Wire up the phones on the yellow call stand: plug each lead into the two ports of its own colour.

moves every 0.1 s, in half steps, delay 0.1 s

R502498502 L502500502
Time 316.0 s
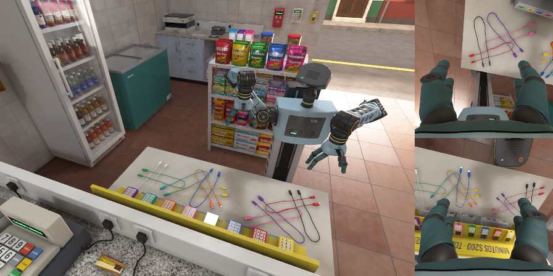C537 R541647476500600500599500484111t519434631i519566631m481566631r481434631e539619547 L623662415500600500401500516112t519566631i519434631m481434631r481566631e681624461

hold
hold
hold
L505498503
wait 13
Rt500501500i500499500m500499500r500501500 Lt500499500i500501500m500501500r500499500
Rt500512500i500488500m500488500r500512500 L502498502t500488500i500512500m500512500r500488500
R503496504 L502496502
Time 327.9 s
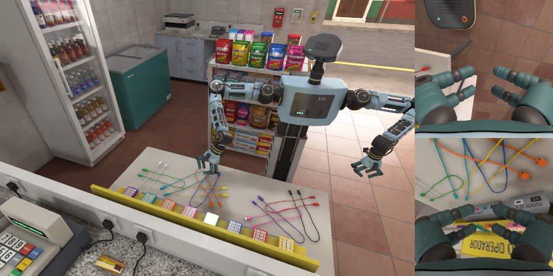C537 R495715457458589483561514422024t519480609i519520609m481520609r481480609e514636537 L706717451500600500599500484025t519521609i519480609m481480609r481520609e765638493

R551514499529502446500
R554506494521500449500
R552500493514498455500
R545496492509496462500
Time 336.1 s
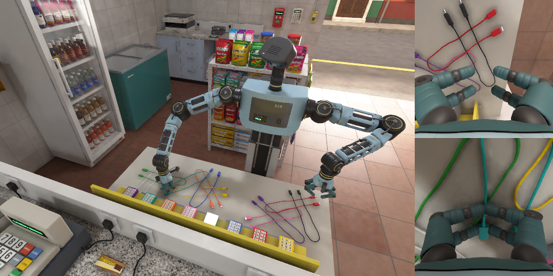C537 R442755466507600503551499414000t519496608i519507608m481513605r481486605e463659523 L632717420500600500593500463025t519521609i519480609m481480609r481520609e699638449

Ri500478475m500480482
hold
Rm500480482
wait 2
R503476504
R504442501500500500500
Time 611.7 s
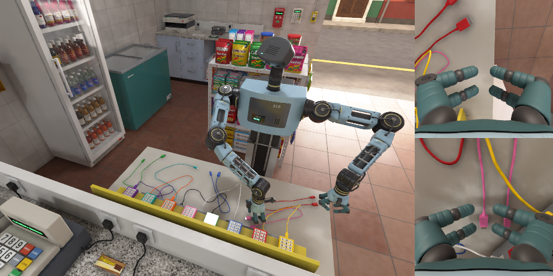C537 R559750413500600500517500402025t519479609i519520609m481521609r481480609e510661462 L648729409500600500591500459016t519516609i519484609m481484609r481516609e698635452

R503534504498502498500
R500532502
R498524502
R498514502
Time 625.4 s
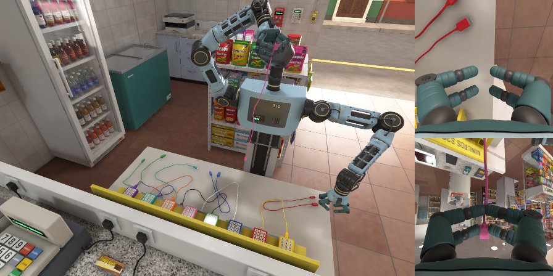C537 R560561456513557419599500515000t519496607i519507608m481513607r481487607e493575512 L648729408500600500591500459016t519516609i519484609m481484609r481516609e698635451

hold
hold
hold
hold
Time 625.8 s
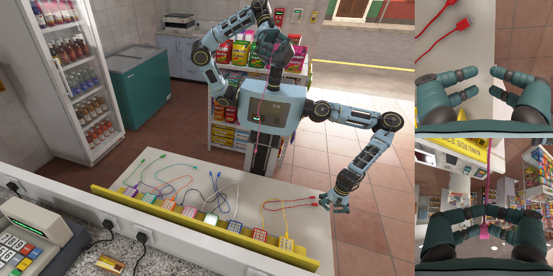C537 R560561456513557419599500515000t519496607i519507608m481513607r481487607e493575512 L648729409500600500591500459016t519516609i519484609m481484609r481516609e698635451

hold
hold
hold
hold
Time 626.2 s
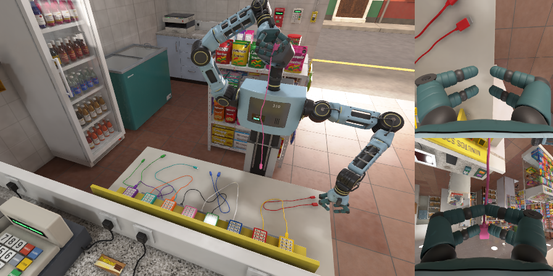C537 R560561456513557419599500515000t519496607i519507608m481513607r481487607e493575512 L648729408500600500591500459016t519516609i519484609m481484609r481516609e698635451

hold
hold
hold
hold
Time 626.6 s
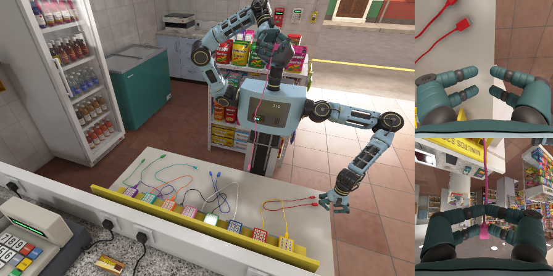C537 R560561456513557419599500515000t519496607i519507608m481513607r481487607e493575512 L648729408500600500591500459016t519516609i519484609m481484609r481516609e698635451

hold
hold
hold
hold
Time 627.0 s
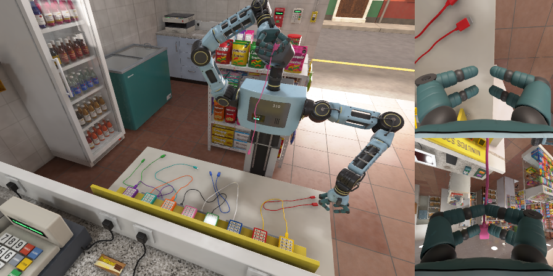C537 R560561456513557419599500515000t519496607i519507608m481513607r481487607e493575512 L648729409500600500591500459016t519516609i519484609m481484609r481516609e698635451

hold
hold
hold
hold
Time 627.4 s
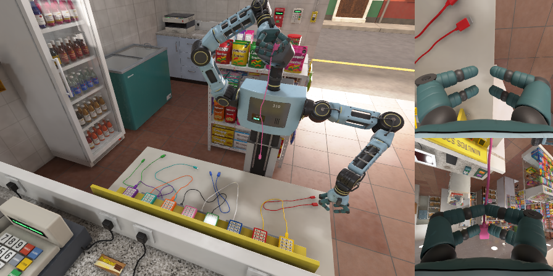C537 R560561456513557419599500515000t519496607i519507608m481513607r481487607e493575512 L648729408500600500591500459016t519516609i519484609m481484609r481516609e698635451

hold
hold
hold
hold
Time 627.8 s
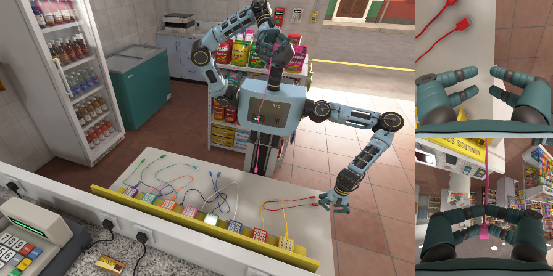C537 R560561456513557419599500515000t519496607i519507608m481513607r481487607e493575512 L648729408500600500591500459016t519516609i519484609m481484609r481516609e698635451

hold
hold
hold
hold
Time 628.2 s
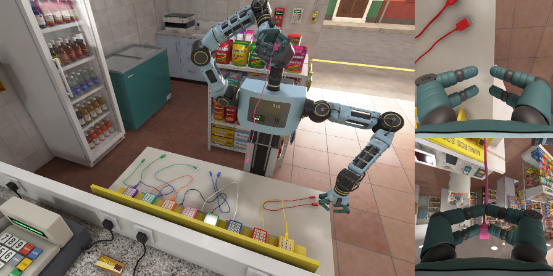C537 R560561456513557419599500515000t519496607i519507608m481513607r481487607e493575512 L648729408500600500591500459016t519516609i519484609m481484609r481516609e698635451

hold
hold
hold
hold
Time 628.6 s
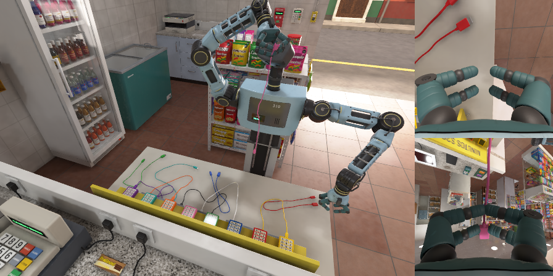C537 R560561456513557419599500515000t519496607i519507608m481513607r481487607e493575512 L648729409500600500591500459016t519516609i519484609m481484609r481516609e698635451

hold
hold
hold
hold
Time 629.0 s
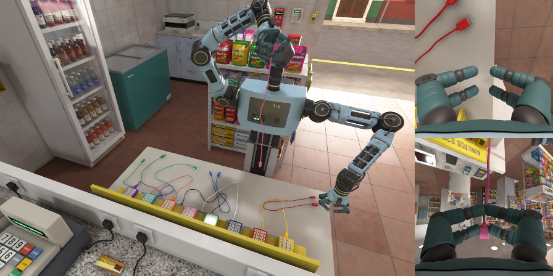C537 R560561456513557419599500515000t519496607i519507608m481513607r481487607e493575512 L648729408500600500591500459016t519516609i519484609m481484609r481516609e698635451

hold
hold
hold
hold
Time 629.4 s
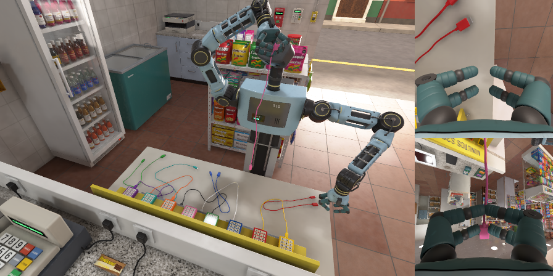C537 R560561456513557419599500515000t519496607i519507608m481513607r481487607e493575512 L648729408500600500591500459016t519516609i519484609m481484609r481516609e698635451

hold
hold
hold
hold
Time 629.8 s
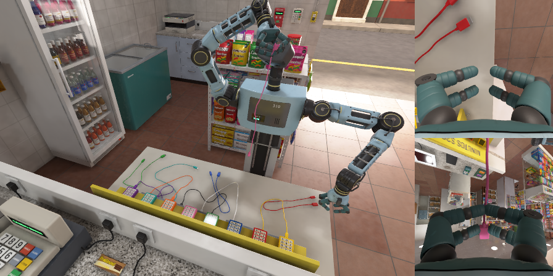C537 R560561456513557419599500515000t519496607i519507608m481513607r481487607e493575512 L648729408500600500591500459016t519516609i519484609m481484609r481516609e698635451

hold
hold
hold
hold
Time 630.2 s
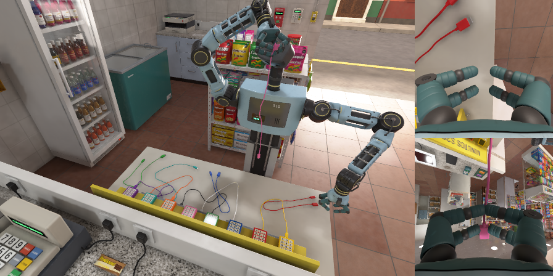C537 R560561456513557419599500515000t519496607i519507608m481513607r481487607e493575512 L648729408500600500591500459016t519516609i519484609m481484609r481516609e698635451

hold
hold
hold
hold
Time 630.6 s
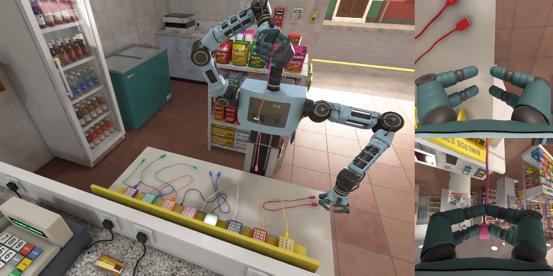C537 R560561456513557419599500515000t519496607i519507608m481513607r481487607e493575512 L648729408500600500591500459016t519516609i519484609m481484609r481516609e698635451

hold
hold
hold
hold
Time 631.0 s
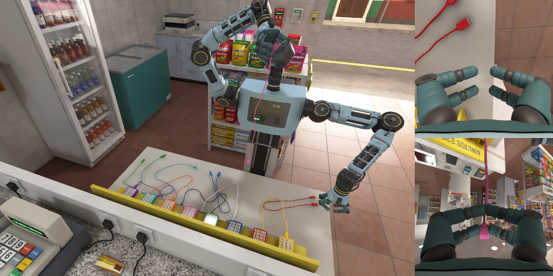C537 R560561456513557419599500515000t519496607i519507608m481513607r481487607e493575512 L648729408500600500591500459016t519516609i519484609m481484609r481516609e698635451

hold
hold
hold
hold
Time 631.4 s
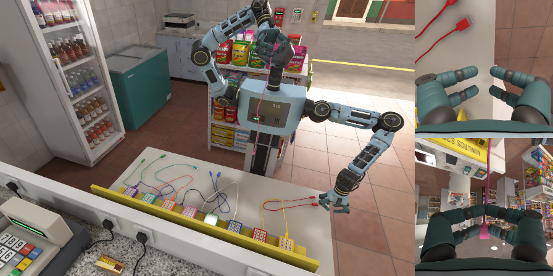C537 R560561456513557419599500515000t519496607i519506608m481513607r481487607e493575512 L648729408500600500591500459016t519516609i519484609m481484609r481516609e698635451

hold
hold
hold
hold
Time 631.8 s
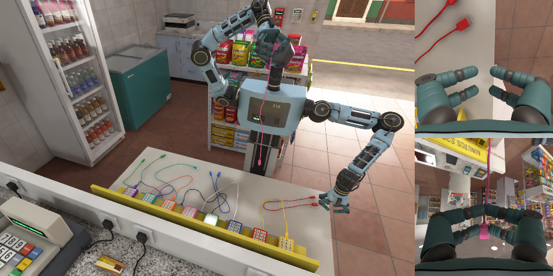C537 R560561456513557419599500515000t519496607i519506608m481513607r481487607e493575512 L648729408500600500591500459016t519516609i519484609m481484609r481516609e698635451

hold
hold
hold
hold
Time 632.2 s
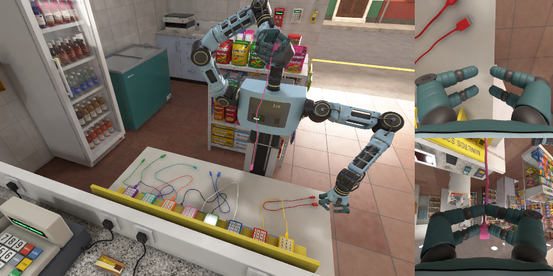C537 R560561456513557419599500515000t519496607i519506608m481513607r481487607e493575512 L648729408500600500591500459016t519516609i519484609m481484609r481516609e698635451

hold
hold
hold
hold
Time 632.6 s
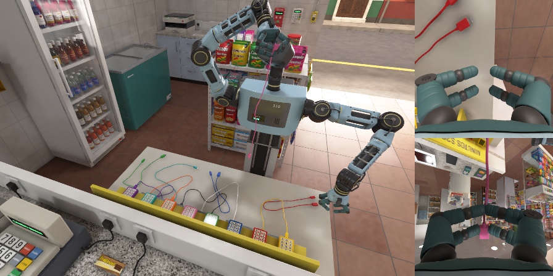C537 R560561456513557419599500515000t519496607i519506608m481513607r481487607e493575512 L648729409500600500591500459016t519516609i519484609m481484609r481516609e698635451

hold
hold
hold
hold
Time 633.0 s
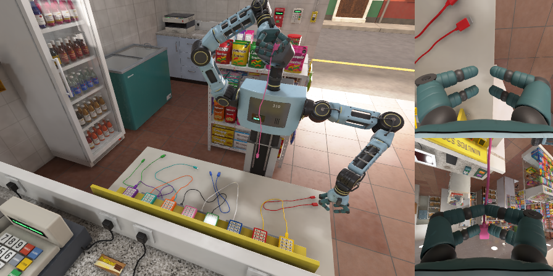C537 R560561456513557419599500515000t519496608i519506608m481513607r481487607e493575512 L648729408500600500591500459016t519516609i519484609m481484609r481516609e698635451

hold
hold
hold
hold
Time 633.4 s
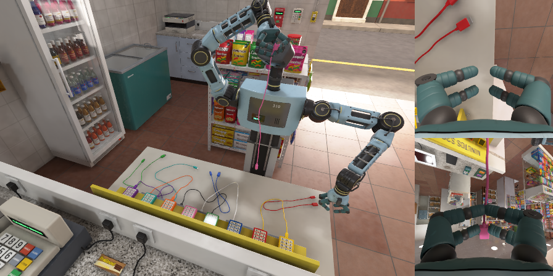C537 R560561456513557419599500515000t519496608i519506608m481513607r481487607e493575512 L648729408500600500591500459016t519516609i519484609m481484609r481516609e698635451

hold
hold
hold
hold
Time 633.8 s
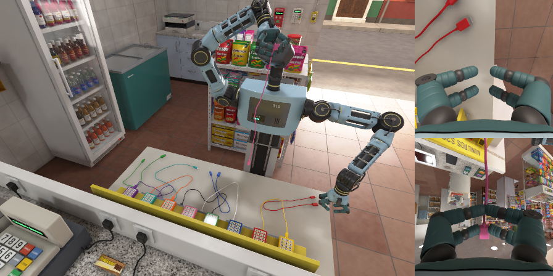C537 R560561456513557419599500515000t519496608i519506608m481513607r481487607e493575512 L648729408500600500591500459016t519516609i519484609m481484609r481516609e698635451

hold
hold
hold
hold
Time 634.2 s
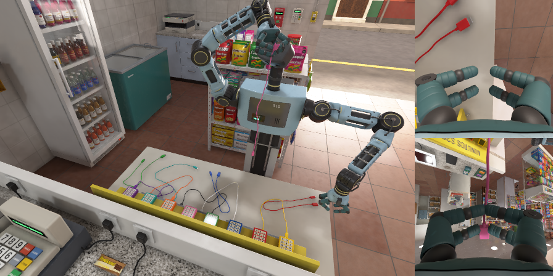C537 R560561456513557419599500515000t519496608i519506608m481513607r481487607e493575512 L648729409500600500591500459016t519516609i519484609m481484609r481516609e698635451

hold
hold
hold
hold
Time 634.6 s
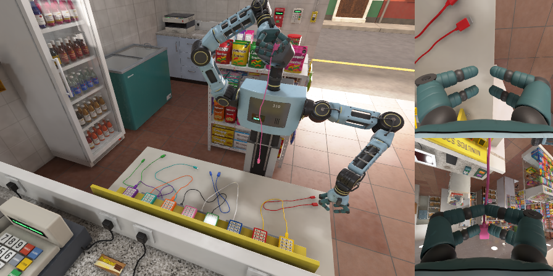C537 R560561456513557419599500515000t519496608i519506608m481513607r481487607e493575512 L648729408500600500591500459016t519516609i519484609m481484609r481516609e698635451

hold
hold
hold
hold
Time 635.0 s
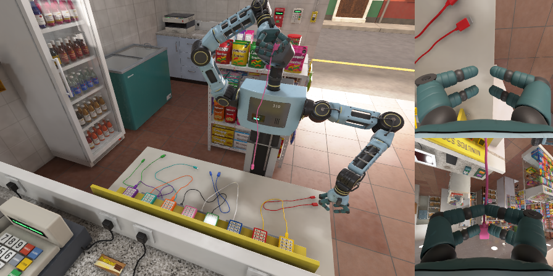C537 R560561456513557419599500515000t519496608i519506608m481513607r481487607e493575512 L648729408500600500591500459016t519516609i519484609m481484609r481516609e698635451

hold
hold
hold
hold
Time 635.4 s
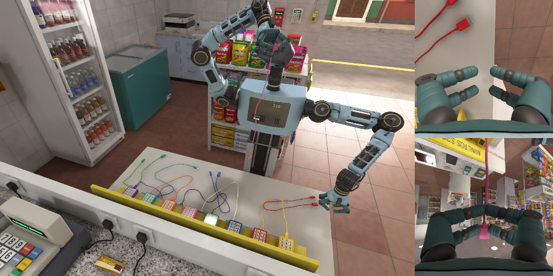C537 R560561456513557419599500515000t519496608i519506608m481513607r481487607e493575512 L648729409500600500591500459016t519516609i519484609m481484609r481516609e698635451

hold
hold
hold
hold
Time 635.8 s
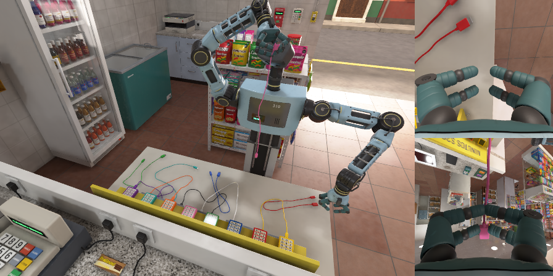C537 R560561456513557419599500515000t519496608i519506608m481513607r481487607e493575512 L648729408500600500591500459016t519516609i519484609m481484609r481516609e698635451

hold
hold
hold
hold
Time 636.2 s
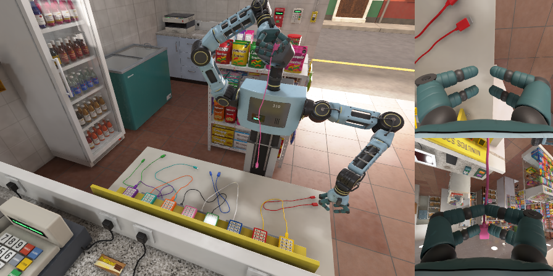C537 R560561456513557419599500515000t519496608i519506608m481513607r481487607e493575512 L648729408500600500591500459016t519516609i519484609m481484609r481516609e698635451

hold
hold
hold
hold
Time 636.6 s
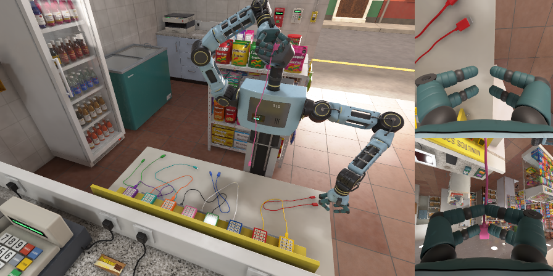C537 R560561456513557419599500515000t519496608i519506608m481513607r481487607e493575512 L648729408500600500591500459016t519516609i519484609m481484609r481516609e698635451

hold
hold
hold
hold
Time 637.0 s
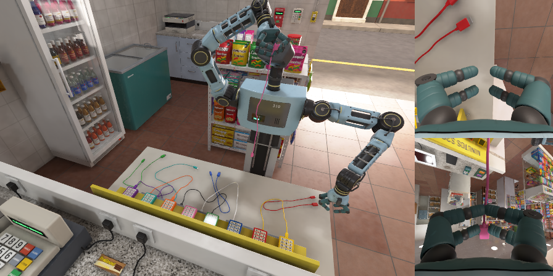C537 R560561456513557419599500515000t519496608i519506608m481513607r481487607e493575512 L648729408500600500591500459016t519516609i519484609m481484609r481516609e698635451

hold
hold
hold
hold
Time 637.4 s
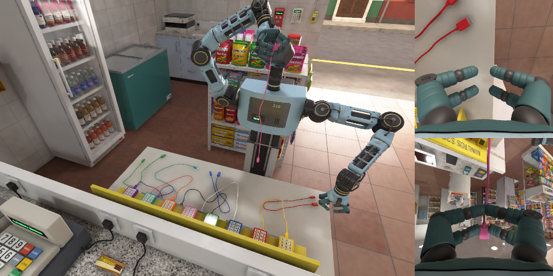C537 R560561456513557419599500515000t519496608i519506608m481513607r481487607e493575512 L648729408500600500591500459016t519516609i519484609m481484609r481516609e698635451

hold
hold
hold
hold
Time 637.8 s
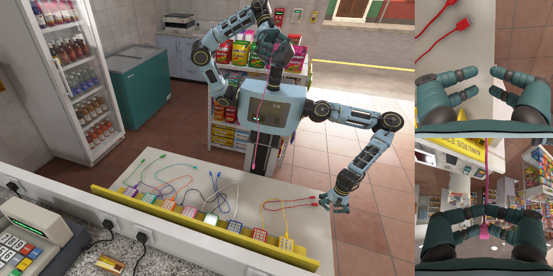C537 R560561456513557419599500515000t519496608i519506608m481513607r481487607e493575512 L648729408500600500591500459016t519516609i519484609m481484609r481516609e698635451

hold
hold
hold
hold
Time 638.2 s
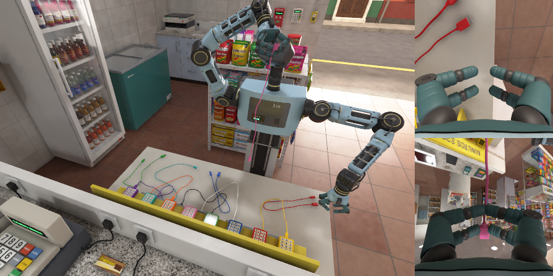C537 R560561456513557419599500515000t519496608i519506608m481513607r481487607e493575512 L648729408500600500591500459016t519516609i519484609m481484609r481516609e698635451

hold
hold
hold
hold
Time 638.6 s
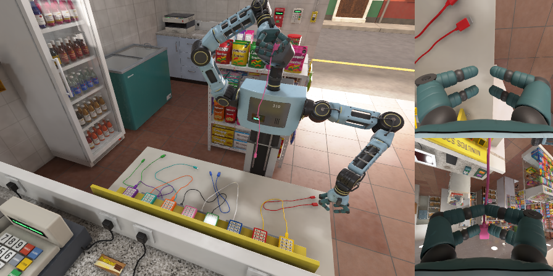C537 R560561456513557419599500515000t519496608i519506608m481513607r481487607e493575512 L648729408500600500591500459016t519516609i519484609m481484609r481516609e698635451

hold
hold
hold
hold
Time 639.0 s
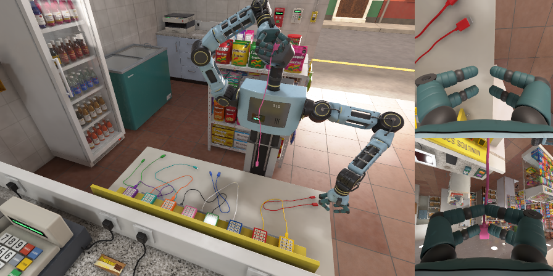C537 R560561456513557419599500515000t519496608i519506608m481513607r481487607e493575512 L648729408500600500591500459016t519516609i519484609m481484609r481516609e698635451

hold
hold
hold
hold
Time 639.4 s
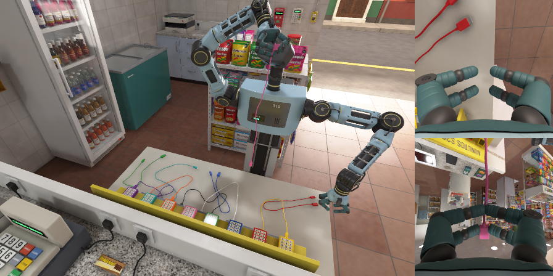C537 R560561456513557419599500515000t519496608i519506608m481513607r481487607e493575512 L648729408500600500591500459016t519516609i519484609m481484609r481516609e698635451

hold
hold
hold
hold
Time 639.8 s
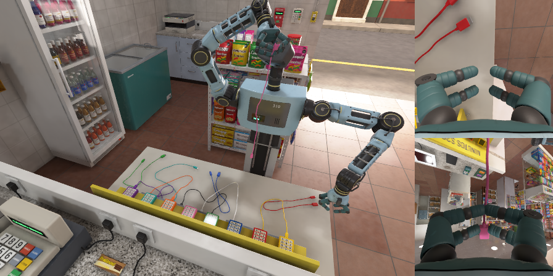C537 R560561456513557419599500515000t519496608i519506608m481513607r481487607e493575512 L648729409500600500591500459016t519516609i519484609m481484609r481516609e698635451

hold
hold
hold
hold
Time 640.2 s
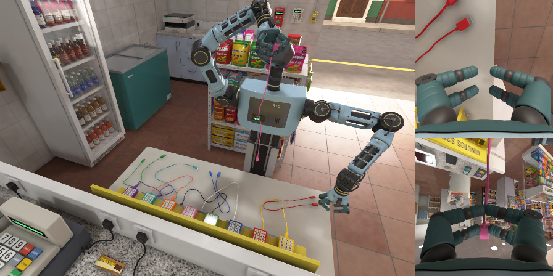C537 R560561456513557419599500515000t519496608i519506608m481513607r481487607e493575512 L648729408500600500591500459016t519516609i519484609m481484609r481516609e698635451

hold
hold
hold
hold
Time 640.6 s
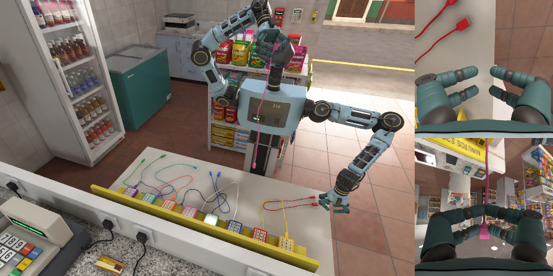C537 R560561456513557419599500515000t519496608i519506608m481513607r481487607e493575512 L648729408500600500591500459016t519516609i519484609m481484609r481516609e698635451

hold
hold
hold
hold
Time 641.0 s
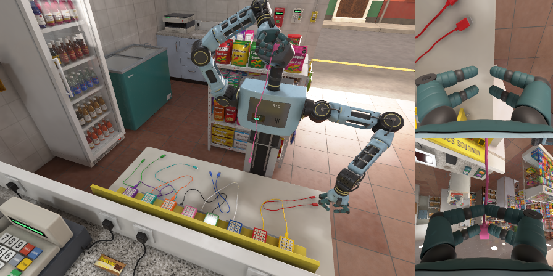C537 R560561456513557419599500515000t519496608i519506608m481513607r481487607e493575512 L648729408500600500591500459016t519516609i519484609m481484609r481516609e698635451

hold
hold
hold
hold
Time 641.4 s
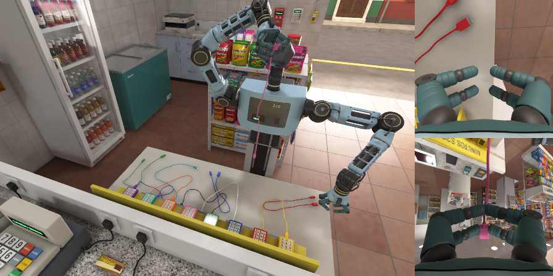C537 R560561456513557419599500515000t519496608i519506608m481513607r481487607e493575512 L648729409500600500591500459016t519516609i519484609m481484609r481516609e698635451

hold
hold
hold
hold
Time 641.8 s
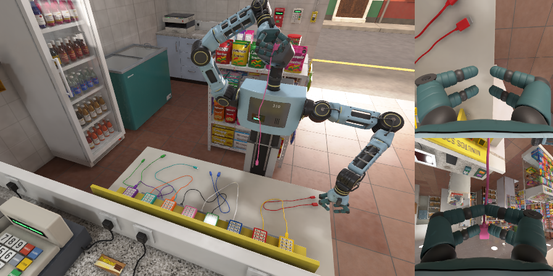C537 R560561456513557419599500515000t519496608i519506608m481513607r481487607e493575512 L648729408500600500591500459016t519516609i519484609m481484609r481516609e698635451

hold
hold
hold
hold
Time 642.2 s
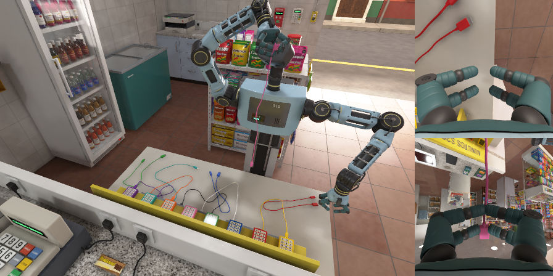C537 R560561456513557419599500515000t519496608i519506608m481513607r481487607e493575512 L648729408500600500591500459016t519516609i519484609m481484609r481516609e698635451

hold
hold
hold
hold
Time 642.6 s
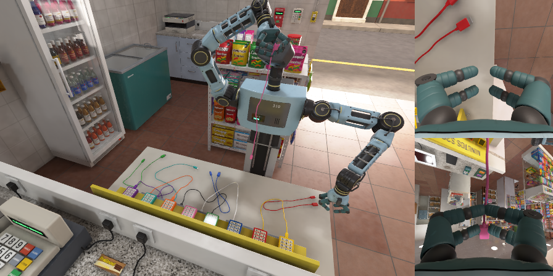C537 R560561456513557419599500515000t519496608i519506608m481513607r481487607e493575512 L648729408500600500591500459016t519516609i519484609m481484609r481516609e698635451

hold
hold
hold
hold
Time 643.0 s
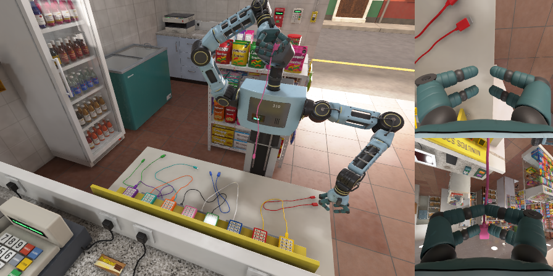C537 R560561456513557419599500515000t519496608i519506608m481513607r481487607e493575512 L648729408500600500591500459016t519516609i519484609m481484609r481516609e698635451

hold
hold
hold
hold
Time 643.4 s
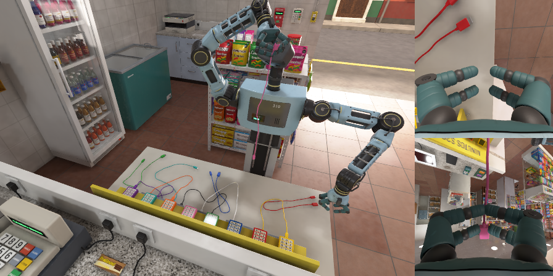C537 R560561456513557419599500515000t519496608i519506608m481513607r481487607e493575512 L648729408500600500591500459016t519516609i519484609m481484609r481516609e698635451

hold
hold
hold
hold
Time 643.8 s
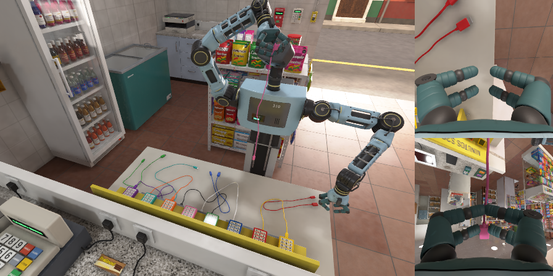C537 R560561456513557419599500515000t519496608i519506608m481513607r481487607e493575512 L648729408500600500591500459016t519516609i519484609m481484609r481516609e698635451

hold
R467518510
R436538518
R409554523e414556530
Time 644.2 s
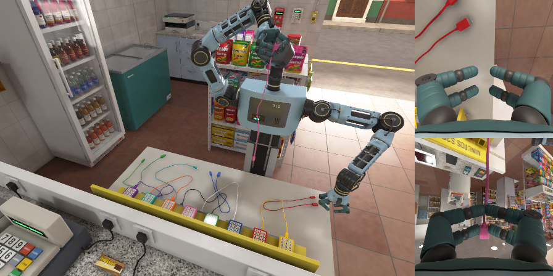C537 R558563456513557419599500515000t519496608i519506608m481513607r481487607e489578513 L648729408499600500591500459016t519516609i519484609m481484609r481516609e698635451

R397560525e411564538
R397560525
R401560524
R405560523
